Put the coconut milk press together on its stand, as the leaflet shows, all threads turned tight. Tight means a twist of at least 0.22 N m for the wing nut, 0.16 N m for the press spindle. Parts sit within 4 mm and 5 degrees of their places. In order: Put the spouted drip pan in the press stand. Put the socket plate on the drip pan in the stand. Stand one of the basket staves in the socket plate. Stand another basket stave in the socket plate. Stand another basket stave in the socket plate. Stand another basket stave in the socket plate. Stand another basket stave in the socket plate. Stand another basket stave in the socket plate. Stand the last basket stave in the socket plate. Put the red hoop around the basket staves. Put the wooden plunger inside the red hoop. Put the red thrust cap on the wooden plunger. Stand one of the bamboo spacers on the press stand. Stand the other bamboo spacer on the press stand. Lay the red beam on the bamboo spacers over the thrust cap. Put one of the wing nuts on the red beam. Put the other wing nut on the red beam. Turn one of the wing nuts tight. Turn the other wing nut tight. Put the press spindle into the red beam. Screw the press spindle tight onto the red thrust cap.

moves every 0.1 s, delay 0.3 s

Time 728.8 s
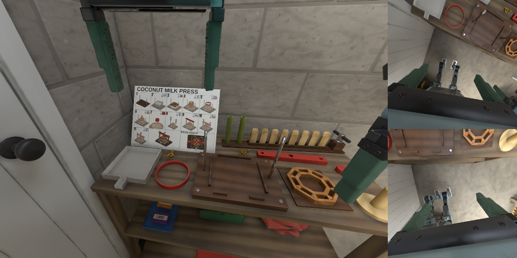C531 R563543282500600500600500505110e624492234 L489514300501600500600499506110e426492270 E497531

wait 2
R501499500500501500500
R502498500501502501500
R504497500501503501500
R505496500501504501500
R506495499501505501500
R508494499502506502500e505503489
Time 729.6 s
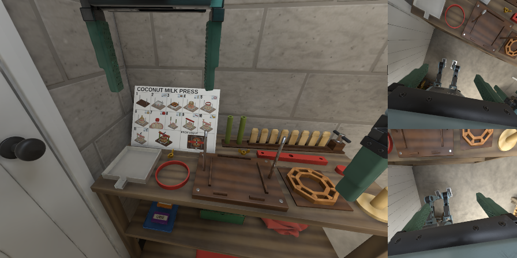C531 R564542282499600501600501502110e625493233 L489514300501600500600499506110e426492270 E497531

R509493499502507503500e506503487
R510492499502508503500e507505487
R511491498502509503500e508507487
R512490498503510504500e509509485
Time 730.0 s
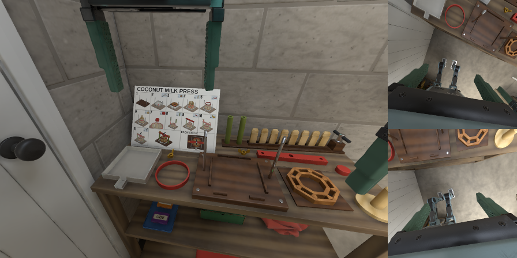C531 R568539282496600504600504494110e627495229 L489514300501600500600499506110e426492270 E497531

R513490497503510505500e509510484
R513490496502510506500e510512485
R513490496502511506500e510513485
R514491496502512506500e510514485
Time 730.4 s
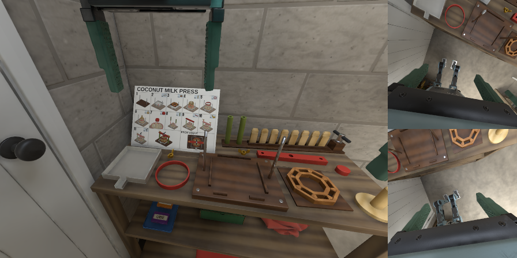C531 R573535281490599509597511480110e631498223 L489514300501600500600499506110e426492270 E497531

R514491495502512507500e511517485
R514491494502511508500e511519486
R514491494502511509500e511521487
R513492494501511509500e510521489
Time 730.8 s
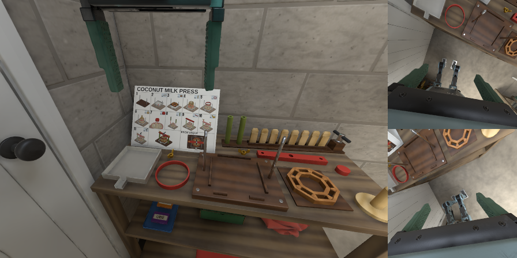C531 R579531279482597514591522464110e636505216 L489514300501600500600499506110e426492270 E497531

R512493494500510509500e510522492
R511493495500510510500e510523494
R510494495500510511500e509524496
R509495495500509510500e508524498
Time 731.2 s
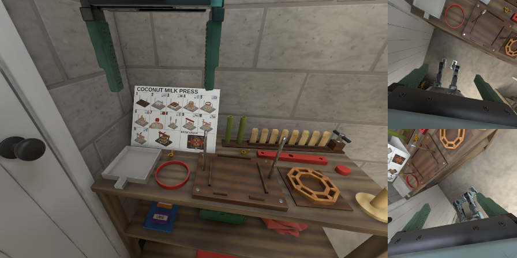C531 R585527276471594519580535450110e640515212 L489514300501600500600499506110e426492270 E497531

R508495495499507510500e507524502
R506495496499506510500e507524505
R504495497498506510500e506523508
R502495498498505510500e505522510
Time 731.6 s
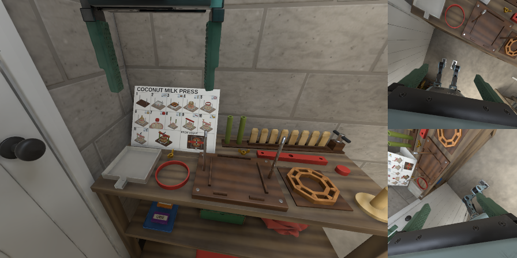C531 R589525274459588524566546440110e644526211 L489514300501600500600499506110e426492270 E497531

R501496498497504509500e504521514
R499494499497503508500e503517515
R498494499497502507500e502515518
R496494499497501506500e501513520
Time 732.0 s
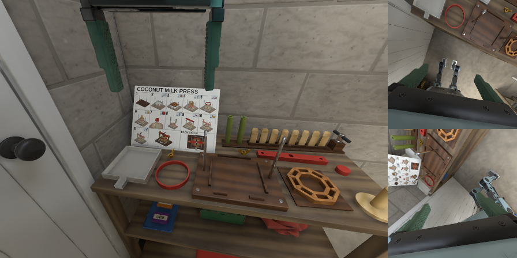C531 R590523273448582525553553434110e646535216 L489514300501600500600499506110e426492270 E497531

R494493500497501506500e499510522
R493492500496501505500e497508523
R492491499496500503500e497503523 Le499499499
R491490499497500502500e495497523
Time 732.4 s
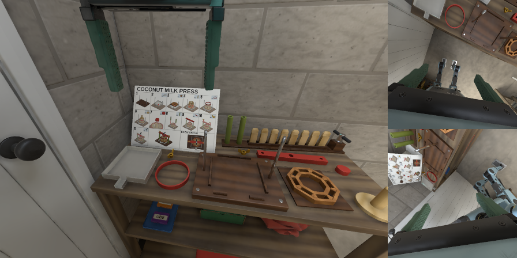C531 R588520272441578522546555430110e646541224 L489514300501600500600499506110e426492270 E497531

R489487498497500501500e494496526
R489487499497499500500e494493523
R488489500497499499500e493490522
R486491503498498497500e492487522
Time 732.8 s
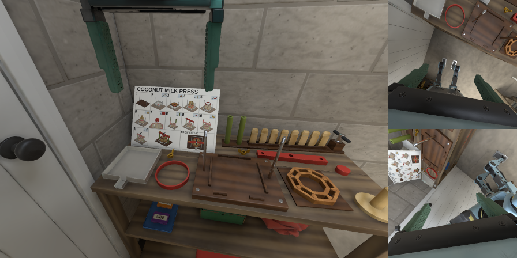C531 R584515272439577518544552427110e645541235 L489514300501600500600499506110e426491270 E497531

R480495511500494493500e488484529
R473502521502488490500e483482536
R469511528503484488500e481484536
R468516531504482488500e479485534
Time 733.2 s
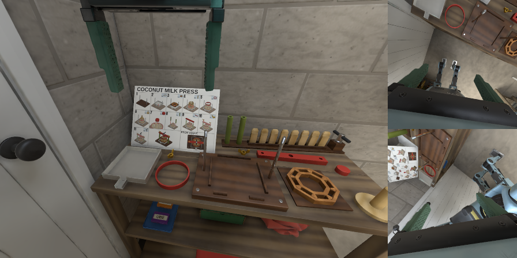C531 R578512274442581513550548428110e641535246 L489514300501600500600499506110e426491270 E497531

R468519529504481488500e478487532
R469521526504481487500e477486529
R471521523504482488500e477487526
R472521520503484488500e477489524
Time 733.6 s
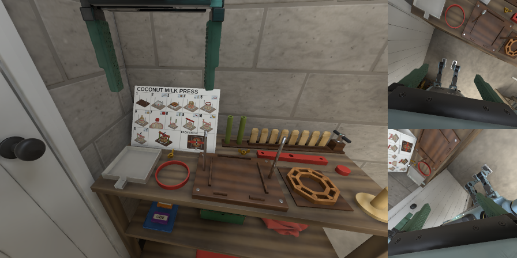C531 R564518287456590504575539447110e631528261 L489514300501600500600499506110e426491270 E497531

R475520517503485488500e478490521
R477519514503485489500e478489518
R480518512503486490500e480491515
R483517511503487491500e480492514
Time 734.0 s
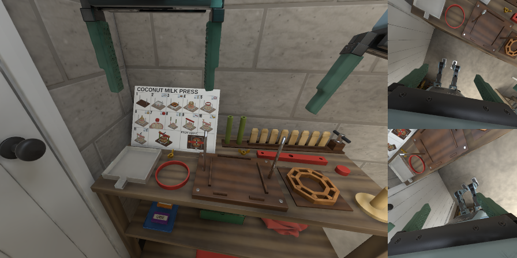C531 R550528296476597499594523474110e621523272 L489514300501600500600499506110e426491270 E497531

R485515509502489491500e483494512
R487514507501490492500e484493510
R489512506501491493500e487494507
R491510505502493494500e490495505
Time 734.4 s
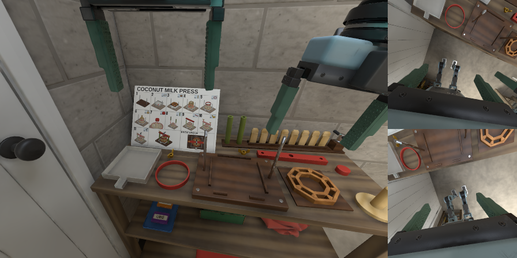C531 R543535300488599499599511491110e612520278 L489514300501600500600499506110e426491270 E497531

R493507504501495496500e491497505
R495505503501496497500e493498504
R497505502501497498500e495498502
R499502501500498499500
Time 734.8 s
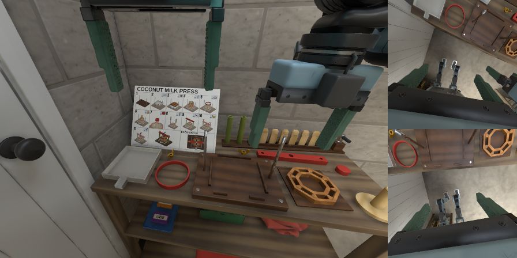C531 R539539303498600500600502502110e607517281 L489514300501600500600499506110e426491270 E497531

hold
R500500500500500500500
hold
hold
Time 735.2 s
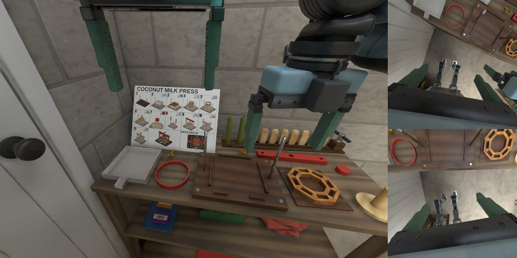C531 R538540303500600500600500505110e606517281 L489514300501600500600499506110e426491270 E497531

hold
B503497501
B508491503
B512485506
B517481508
B521477509
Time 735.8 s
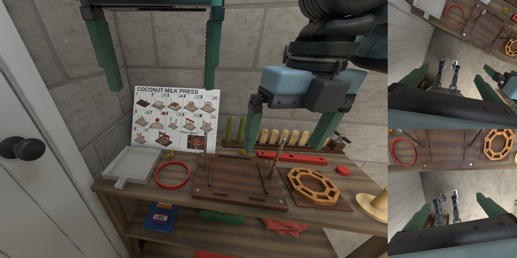C531 R538540303500600500600500505110e607517282 L489514300501600500600499506110e427491270 E497531

B524473510
B526470512
B529467513
B531465513
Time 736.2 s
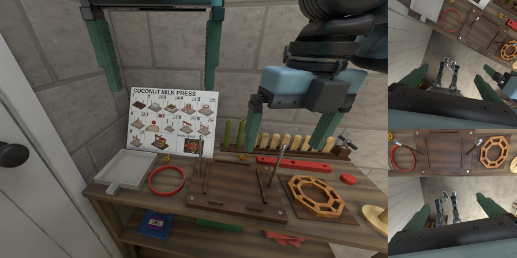C531 R538540303500600500600500505110e606517282 L489514300501600500600499506110e426491270 E497531

B532464514
B532464514
B532465514
B530466513
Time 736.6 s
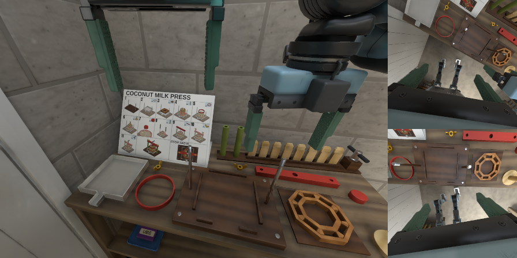C531 R538540303500600500600500505110e606517281 L489514300501600500600499506110e426491270 E497531

B528468513
B526471512
B522475510
B518479508
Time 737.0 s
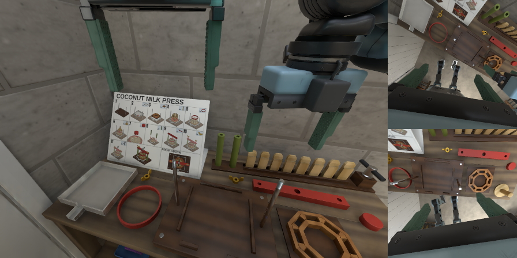C531 R538540303500600500600500505110e605517279 L489514300501600500600499506110e425491268 E497531

B514483506
B510488504
B506494502
hold
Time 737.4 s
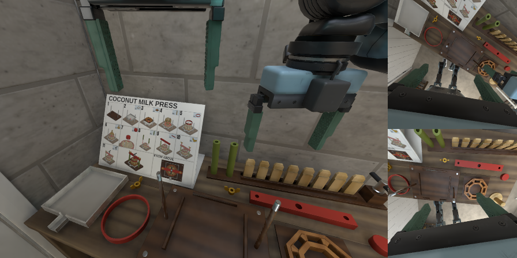C531 R538540303500600500600500505110e606517281 L489514300501600500600499506110e426491270 E497531

hold
hold
hold
hold
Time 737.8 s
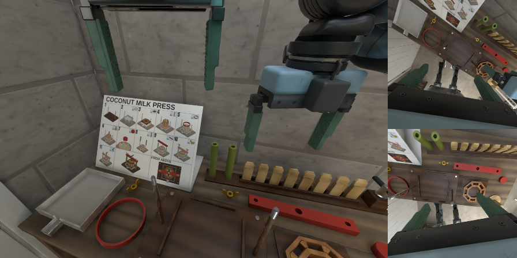C531 R538540303500600500600500505110e606517282 L489514300501600500600499506110e426491270 E497531

hold
hold
hold
hold
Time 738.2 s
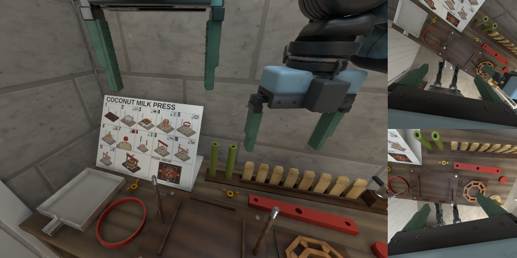C531 R538540303500600500600500505110e606517281 L489514300501600500600499506110e426491270 E497531

hold
R500501500 L500501500
Re501498500 Le498497501
Re502496499 Le497495501
Re502494499 Le496494501
Re503494499 Le496494502
R500501500e503493499 Le495491501
